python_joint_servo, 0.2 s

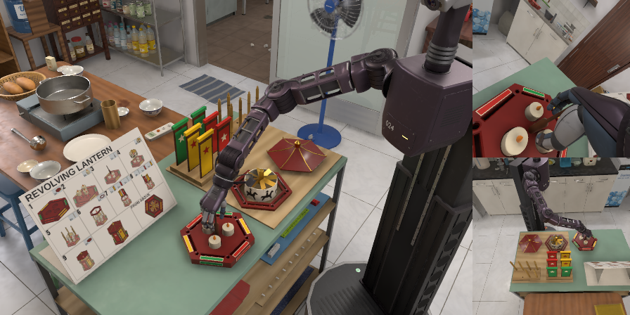R joints 63 36 -88 66 71 -30 5, 602 -156 88, 1 1 -100, 87 50 1, 42, tips 13 13 105, 20 67 105, 5 67 105, -8 34 55, -18 33 50. Torso joints 781. Base. Camera 894 700 1049, -30 -72 -62, -92 39 0
arm.servo_j([1.092, 0.631, -1.544, 1.159, 1.248, -0.531, 0.089])
arm.gripper.move(0.042)
arm.move_thumb(0.013, 0.013, 0.105)
arm.move_index(0.020, 0.067, 0.105)
arm.move_middle(0.005, 0.067, 0.105)
arm.move_ring(-0.008, 0.034, 0.055)
arm.move_little(-0.018, 0.033, 0.050)
torso.move(0.781)
base.move(0.000, 0.000, 0.000)

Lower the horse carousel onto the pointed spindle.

arm.servo_j([1.097, 0.638, -1.543, 1.170, 1.245, -0.537, 0.095])
arm.gripper.move(0.041)
